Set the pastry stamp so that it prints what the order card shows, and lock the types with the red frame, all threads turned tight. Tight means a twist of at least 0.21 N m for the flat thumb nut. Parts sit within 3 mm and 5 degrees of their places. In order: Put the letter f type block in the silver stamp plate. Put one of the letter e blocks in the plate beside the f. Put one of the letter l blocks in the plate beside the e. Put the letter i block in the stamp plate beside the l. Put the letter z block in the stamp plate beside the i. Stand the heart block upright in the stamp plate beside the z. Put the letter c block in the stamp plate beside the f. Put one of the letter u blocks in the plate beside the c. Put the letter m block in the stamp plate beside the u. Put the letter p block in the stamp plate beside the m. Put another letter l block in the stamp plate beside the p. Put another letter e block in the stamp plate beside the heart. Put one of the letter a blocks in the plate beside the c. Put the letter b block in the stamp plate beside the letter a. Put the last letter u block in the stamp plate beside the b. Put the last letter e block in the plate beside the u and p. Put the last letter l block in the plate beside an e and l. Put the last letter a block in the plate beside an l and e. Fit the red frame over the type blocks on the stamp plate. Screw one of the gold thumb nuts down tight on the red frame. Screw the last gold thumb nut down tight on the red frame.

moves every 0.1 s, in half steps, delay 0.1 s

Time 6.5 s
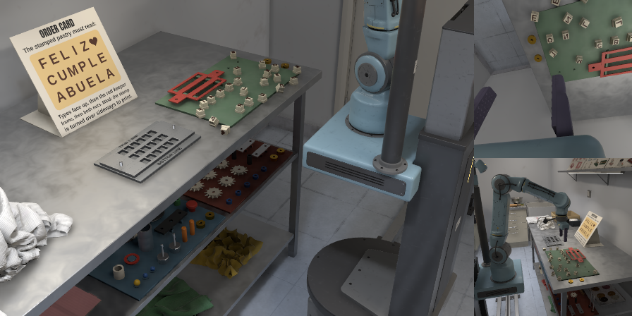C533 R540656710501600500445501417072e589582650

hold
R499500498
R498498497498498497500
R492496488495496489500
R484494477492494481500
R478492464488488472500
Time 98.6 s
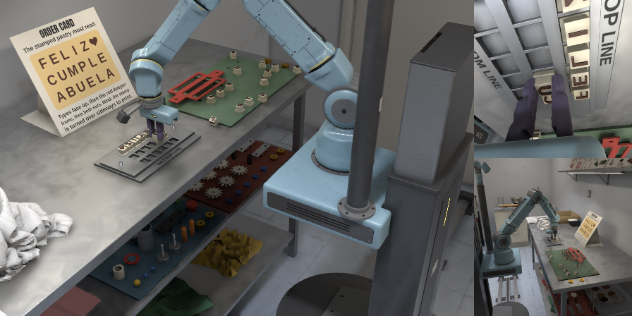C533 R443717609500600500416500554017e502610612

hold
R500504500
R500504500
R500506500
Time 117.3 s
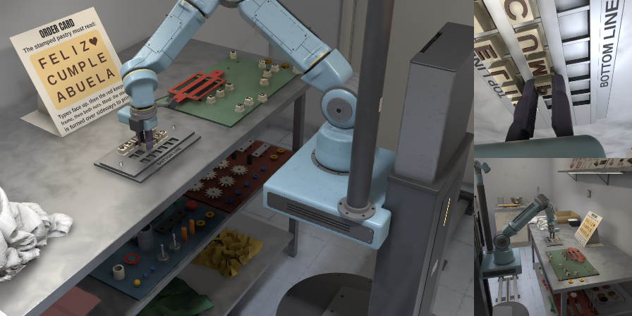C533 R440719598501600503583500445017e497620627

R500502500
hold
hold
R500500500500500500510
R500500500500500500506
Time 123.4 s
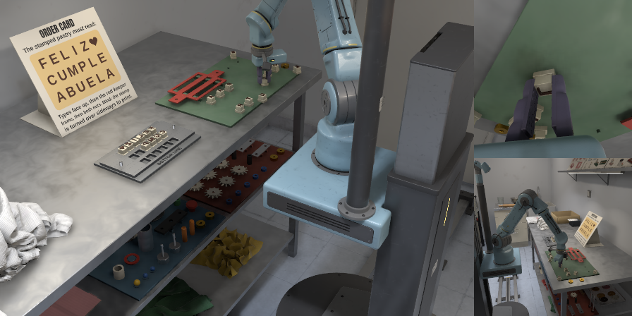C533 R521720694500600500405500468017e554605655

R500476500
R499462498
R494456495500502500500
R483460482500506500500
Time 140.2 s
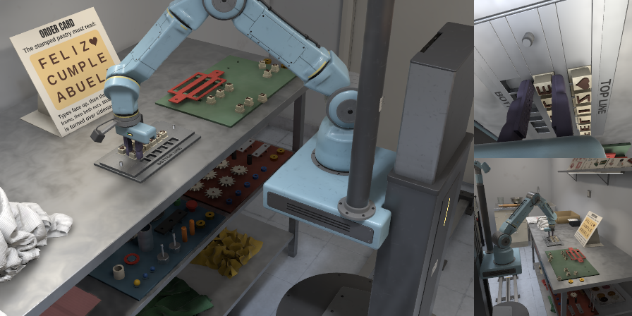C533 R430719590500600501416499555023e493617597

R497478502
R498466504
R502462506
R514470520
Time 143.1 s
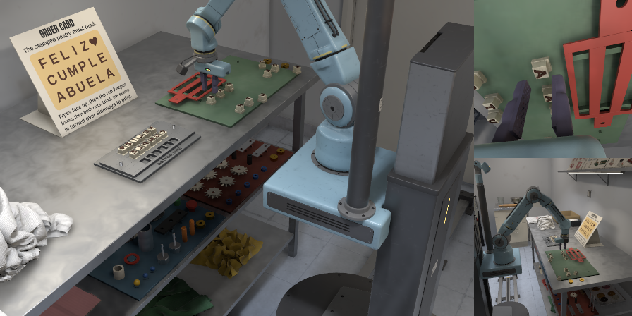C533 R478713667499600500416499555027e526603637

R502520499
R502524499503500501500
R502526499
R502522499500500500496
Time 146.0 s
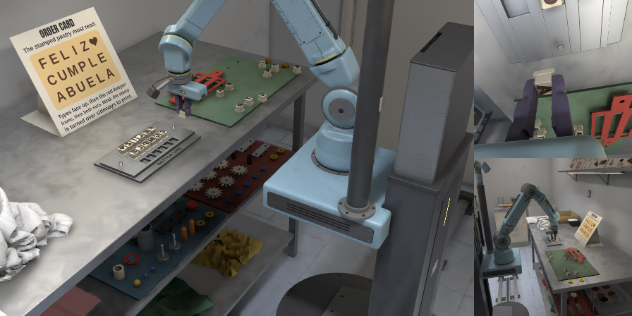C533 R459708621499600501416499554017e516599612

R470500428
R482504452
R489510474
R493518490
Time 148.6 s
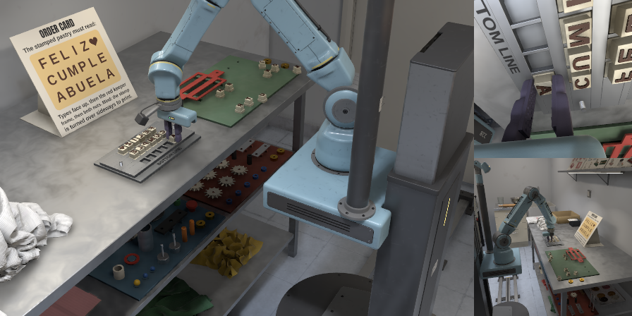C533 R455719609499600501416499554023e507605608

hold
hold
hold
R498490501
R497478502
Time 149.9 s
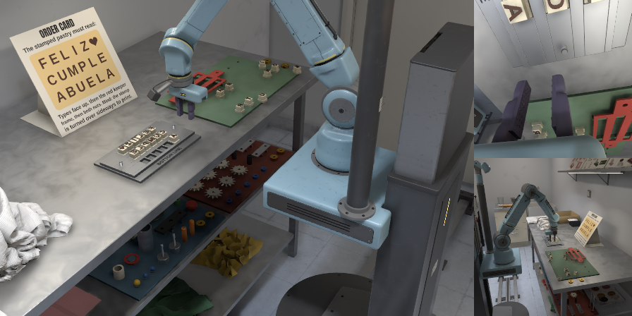C533 R465710631499600501416499554027e518599617

R553500616
R552500617
R552500615
R553500616
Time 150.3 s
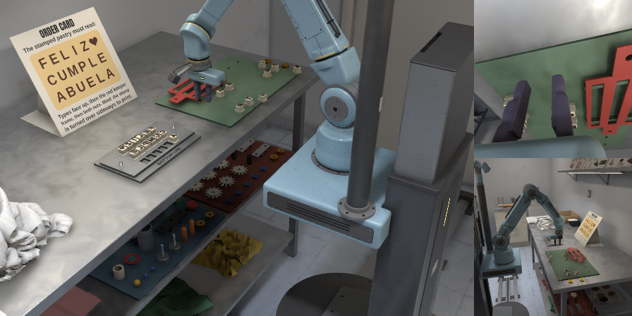C533 R478710659499600501416499555027e526599630

R551500613499502498500
R549500610
R546502599500500500500
R538504580e527518547
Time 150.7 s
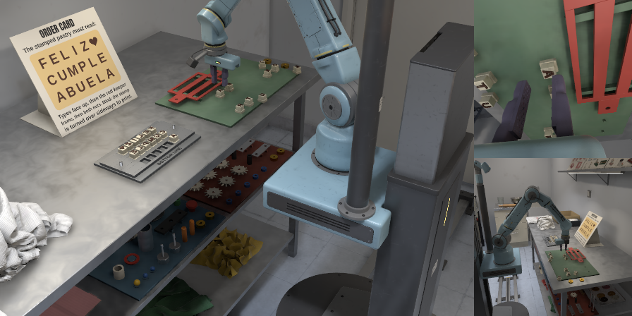C533 R489710682499600500417500555027e532603641

R524506556e519516535
R514508531e506510520
R505506511500500500500e498504508
R502504503
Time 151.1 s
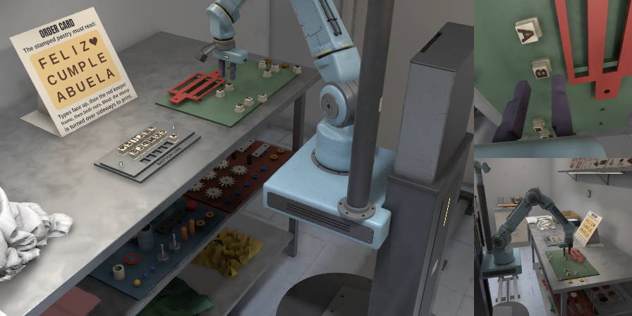C533 R492711688499600500417500555027e535605647

hold
hold
hold
R502506499
R503514498500498500500
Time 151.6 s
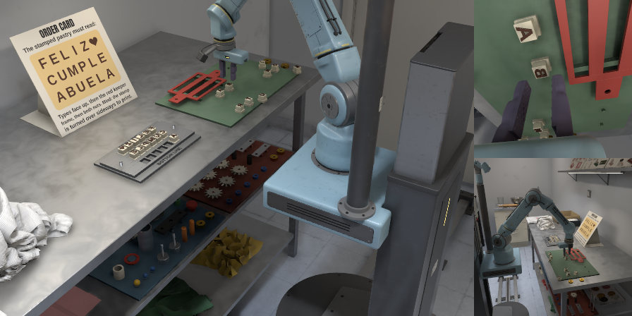C533 R492712688499600500417500555027e534605647

R503522498
R502526499
R502526499501500502500
R502522499503500501496
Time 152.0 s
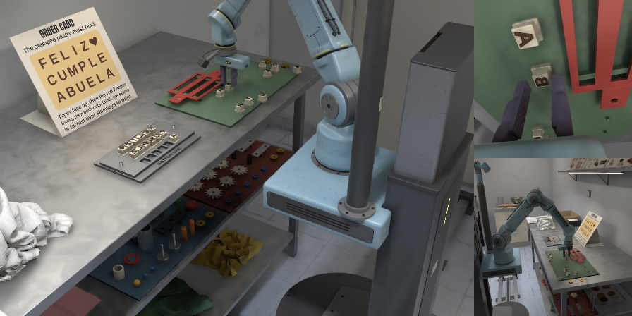C533 R492718688499600500416499555027e533607649

R503514498
R503508498
hold
R502502499
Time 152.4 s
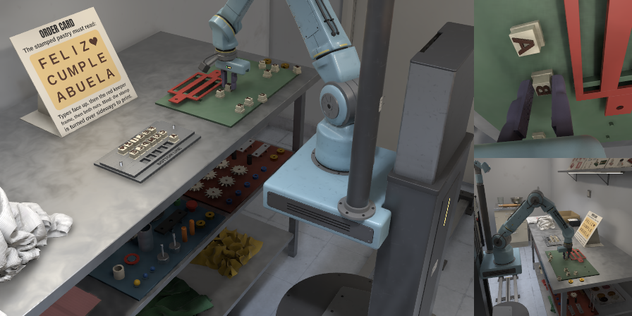C533 R493719687499600501416499555023e532608649

R500500500500500500487
R500500500
hold
hold
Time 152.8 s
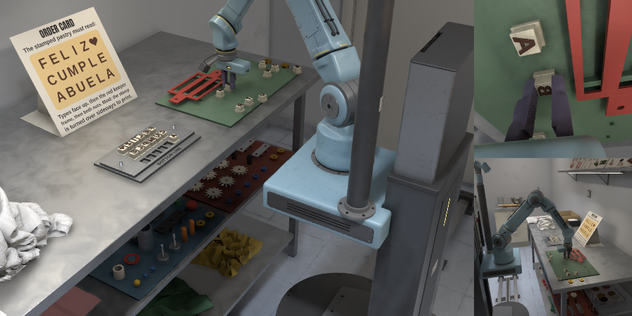C533 R493720687499600501416499555017e532608649

hold
hold
R500490500
R500476500
R499462498
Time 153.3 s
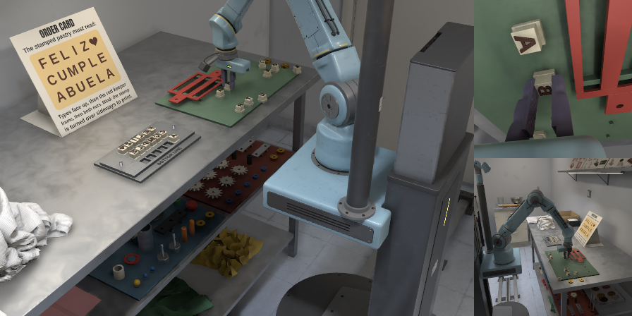C533 R493717687499600501416499555017e533607648

R495456493
R489462476
R481472458
R467484435
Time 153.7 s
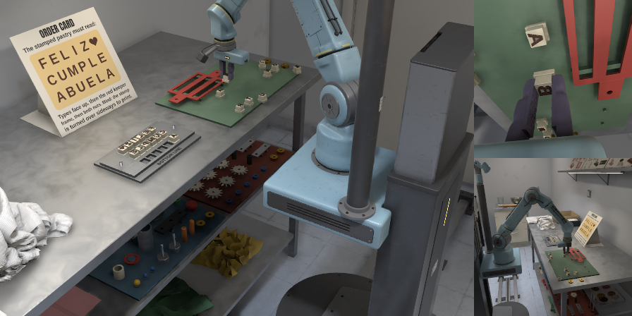C533 R490709682499600501416499555017e534602642

R457494416
R451500400e478488457
R450500396
R449500394
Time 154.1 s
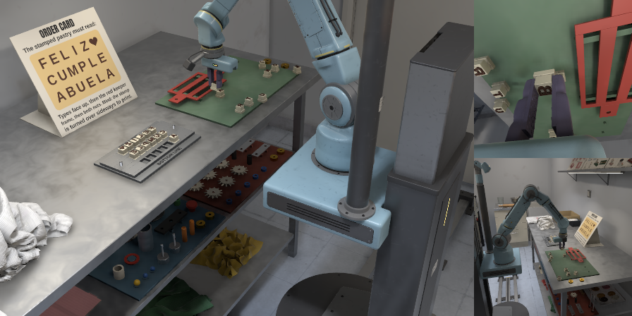C533 R479709659499600501416499555017e529599632

R447500395
R449500394497498499500
R449500394
R449500397500500500500
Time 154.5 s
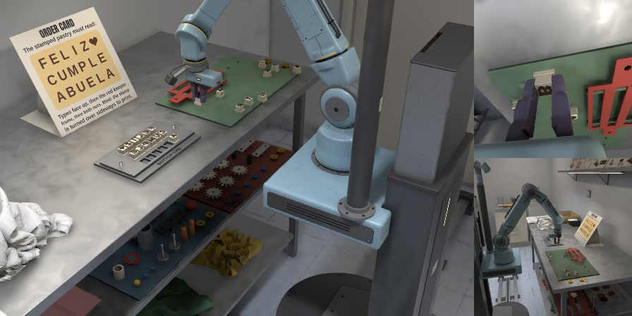C533 R469708639499600500416499554017e522598621

R449500397e468506457
R449500394
R451500398
R455500410
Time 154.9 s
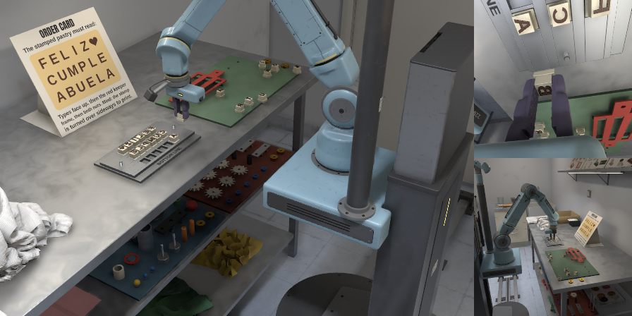C533 R457708616499600501416499554017e515600611

R462502424
R475504449
R487510470
R495518489
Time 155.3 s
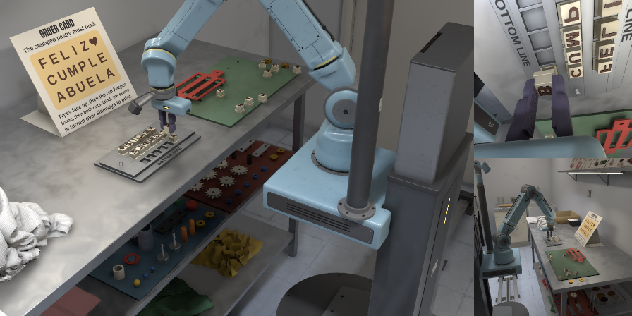C533 R451710604499600501416499554017e510602605

R498526497
R500524500
R500518500
R500510500
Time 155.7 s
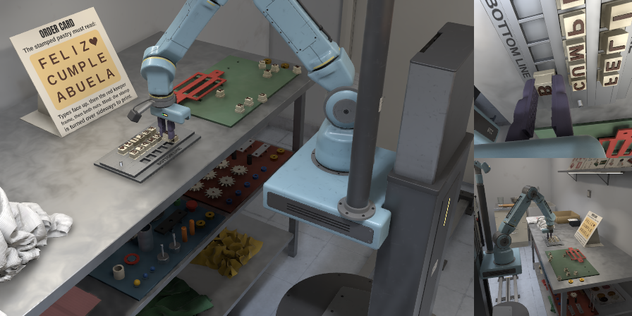C533 R451715604499600500416499554017e507604605

hold
hold
hold
R500502500
R500506500499500498500
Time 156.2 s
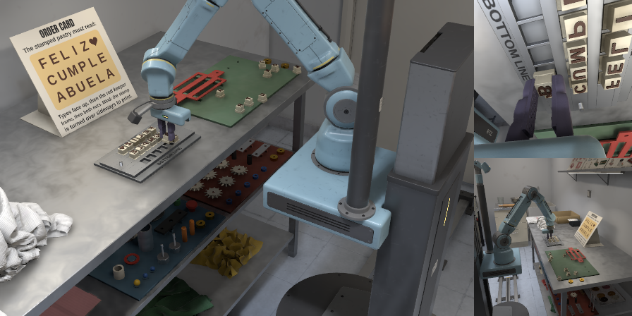C533 R451715604499600500416499554017e507604605

R500510500
R498510501
R500510500
R500510500
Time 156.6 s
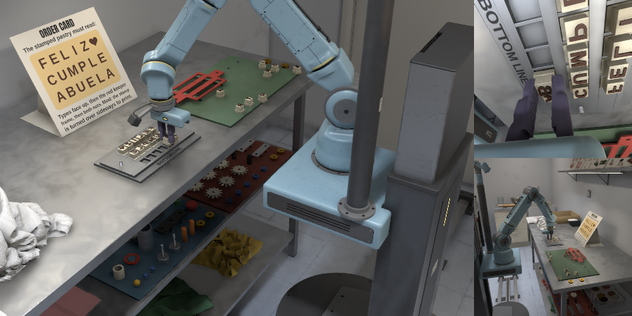C533 R451717604500600500416500554017e505605605

R501510502
R500500500
R500494500
hold
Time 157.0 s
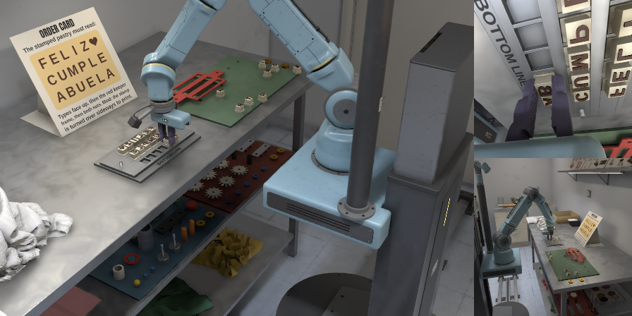C533 R451717604500600500416500554017e505606605

hold
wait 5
R502500499
R502502499
hold
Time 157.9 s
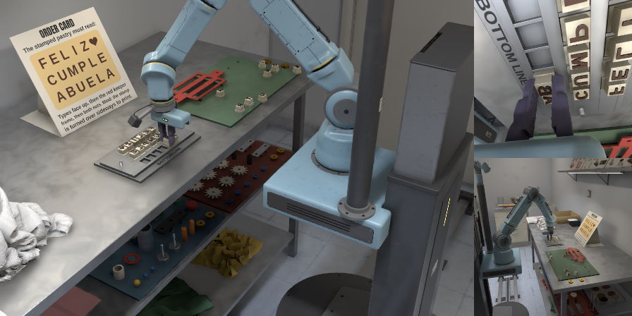C533 R451717604500600500416500554017e505606605

R500504500
R500504500
R500504500
R500504500
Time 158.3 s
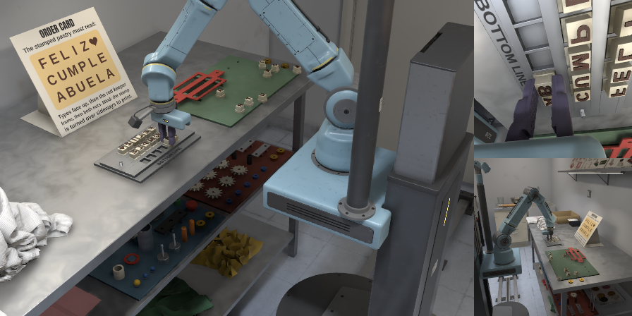C533 R451718604500600500416500554017e505606605

R500506500
hold
hold
R500498500500500500510
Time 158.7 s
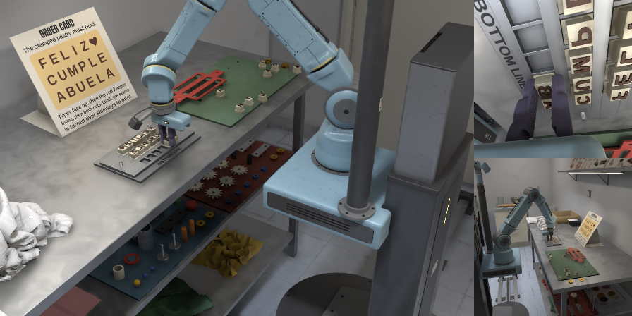C533 R451719604500600500416500554017e504606605

R500500500500500500506
R500500500
hold
hold
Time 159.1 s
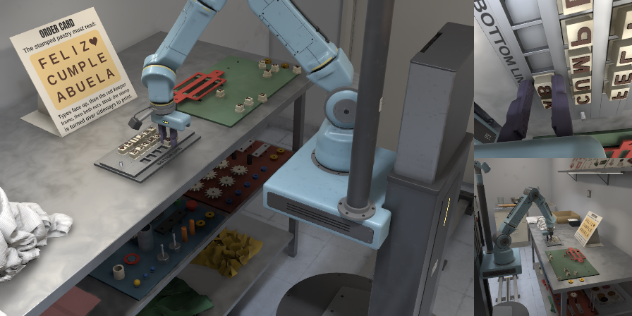C533 R451719604500600500416500554023e504606605

hold
R498490501
R497478502
R498466504
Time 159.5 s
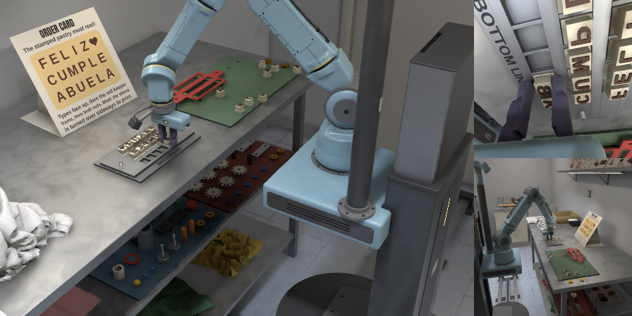C533 R451717604500600500416500554023e505605605

R505462507
R519468516
R535482529500500500504
R552492551500502500500
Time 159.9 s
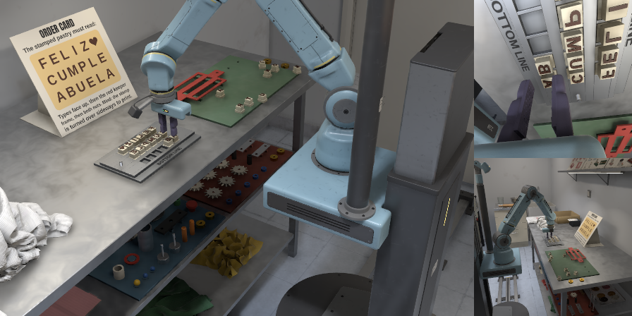C533 R454711607500600500416500554023e512601607

R568498567
R577500576500502500500
R580500581500502500500
R584500583500502500500e553482541
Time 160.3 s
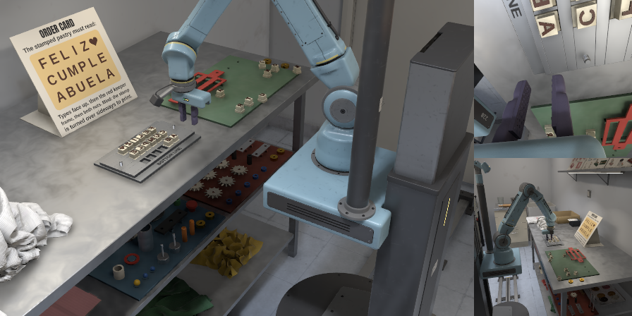C533 R469710622500600500417500555027e522596613

R582500584500502500500
R582500584500502500500
R580500581
R580500581500502500500
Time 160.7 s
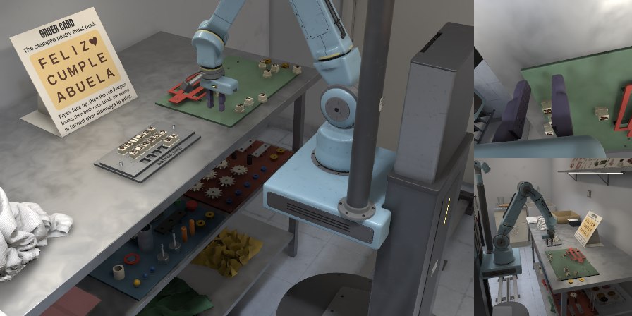C533 R487710640499600500417500556027e533593622

R582500584
R581500583500502500500
R579500579
R572500572502502499500
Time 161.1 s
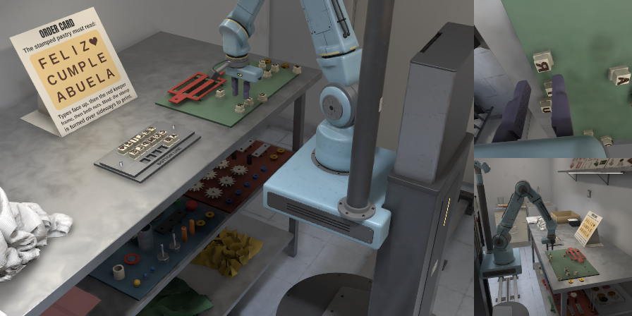C533 R505710658499600499418500557027e543592629

R558502560502502499500
R539506539e521504524
R523508523500502500500
R510506510
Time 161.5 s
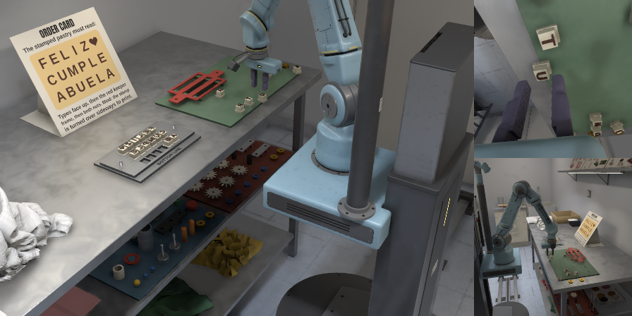C533 R516711669499600500419499558027e547593634

R501504502
hold
R500502500
hold
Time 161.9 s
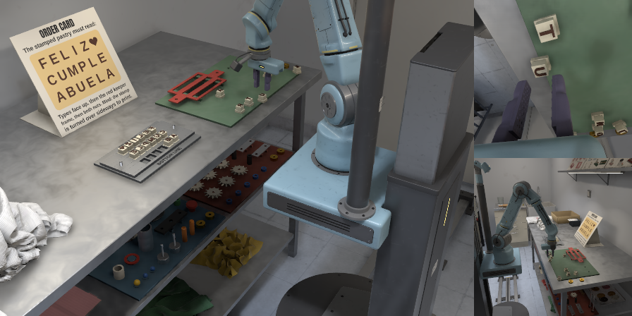C533 R517712670499600500419500558027e547594635

hold
R501506497
R502512496
R503520498
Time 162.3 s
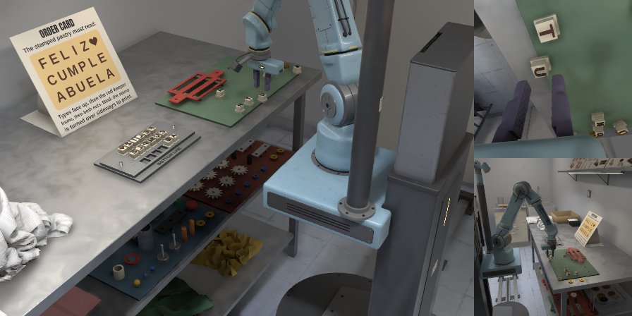C533 R517713669499600500419500559027e547594635

R502526499
R501526497
R501522497503500501496
R503514498
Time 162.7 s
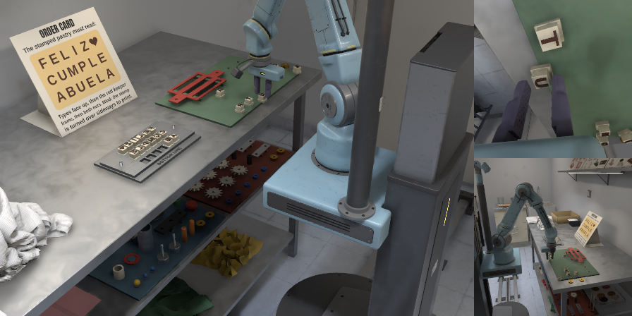C533 R518718669499600500419499559027e544596638

R505508497
R503504498
hold
hold
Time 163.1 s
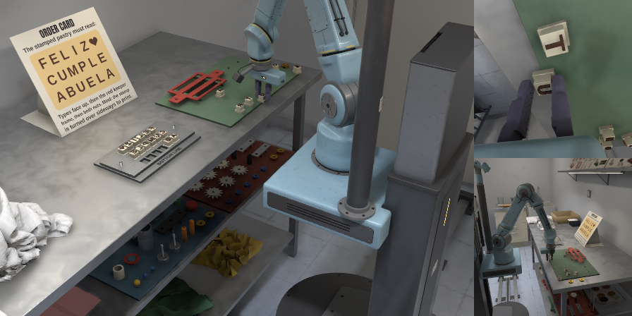C533 R518720668499600501419499559023e544597639

R500500500500498500487
hold
hold
hold
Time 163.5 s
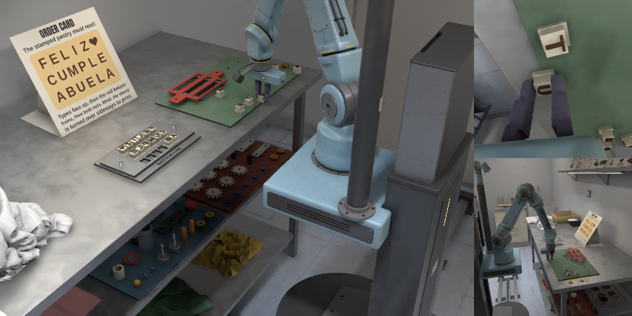C533 R518720668499600501418499558018e544597639

hold
hold
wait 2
R500488500
R500474500
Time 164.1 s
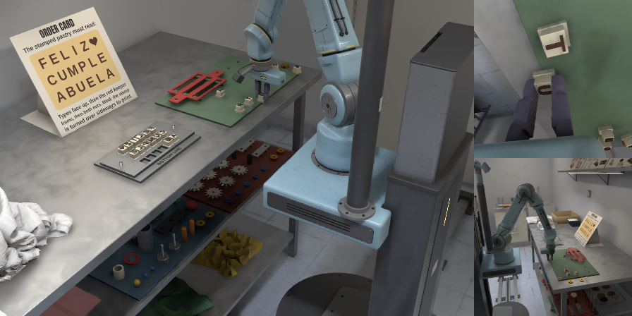C533 R518719668499600501418499558017e544596638

R499462498
R494458495
R480464482
R465472466
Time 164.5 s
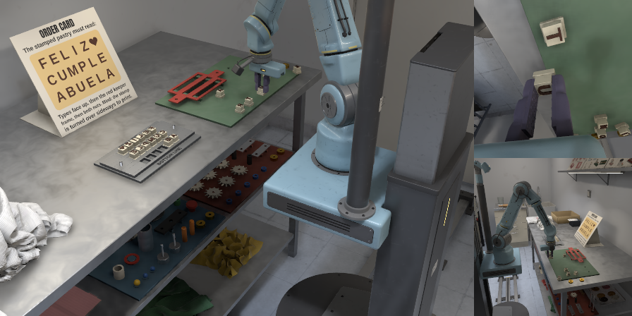C533 R517711667499600501418499558017e547592632

R445484445
R428496428
R416500417497498499500e462502473
R414500414e460504474
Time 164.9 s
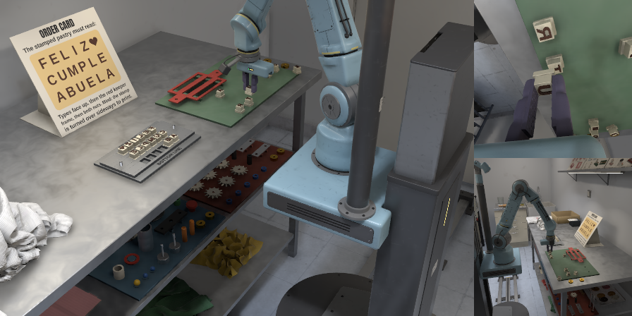C533 R504709654499600501418499558017e540591624

R414500414500498500500e455506470
R412500410
R413500412500498500500
R414500414498496501500
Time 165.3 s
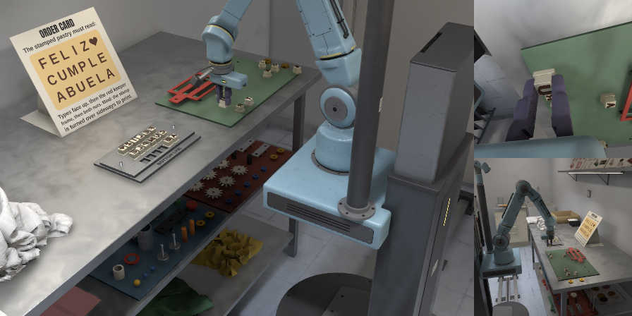C533 R485708635500600501418499557017e530593617

R413502412
R413502412
R414500414500498500500
R415500415
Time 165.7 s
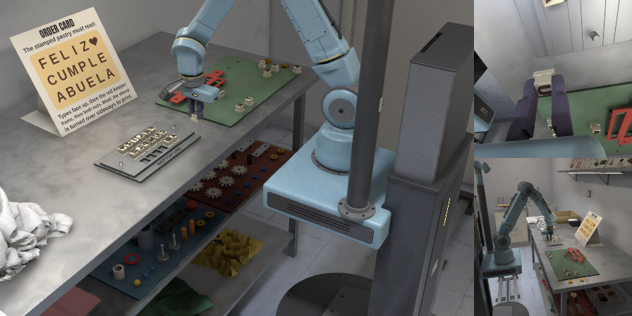C533 R465709616500600500417500556017e518597609

R423500424e454526471
R438500438501498502500e461522478
R459504458
R476510475
